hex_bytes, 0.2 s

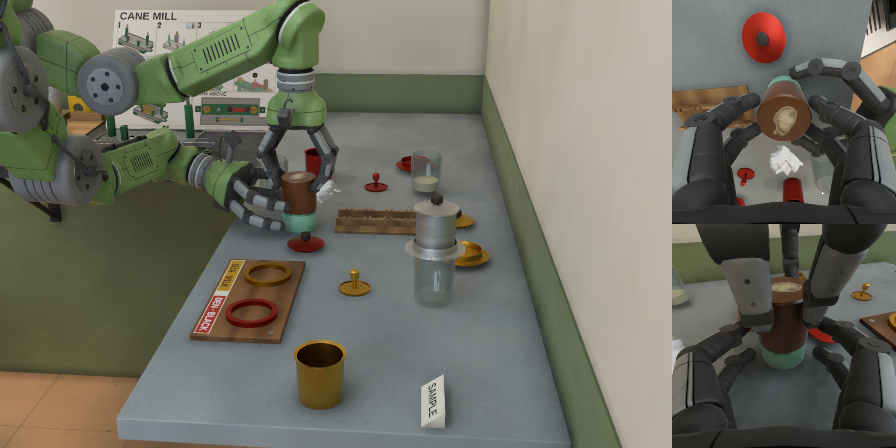R -81 466 1237, 90 26 -34, -36 0 -93, 68, tips 19 -42 147, 18 42 147, -18 41 147, -18 -42 147. L -65 418 1232, 0 100 0, -98 0 21, 50, tips 18 33 147, 18 -33 147, -18 -33 147, -18 32 147. Base. Camera 504, 0 37 93, 100 1 0

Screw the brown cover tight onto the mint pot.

80280E8748008008007E58008298008007D58008007D58008008258007FF7FE7FE7FB7FF366C278007C680180083780180082C8008007BC801800800800
